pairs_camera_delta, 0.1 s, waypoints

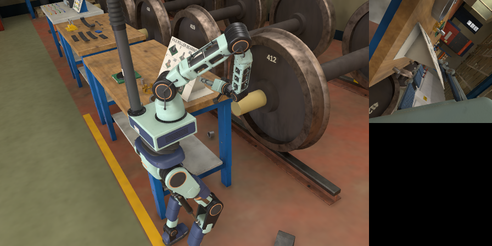R 120 -227 1674, -50 -30 81, -79 -24 -57, 48. Base. Camera 1730, -9 -83 -55

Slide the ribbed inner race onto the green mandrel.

position x=-20 y=+3 z=+24 rotation rx=-0.9 ry=-0.9 rz=-8.5 | base forward=+0 left=+0 turn_left=+0.0
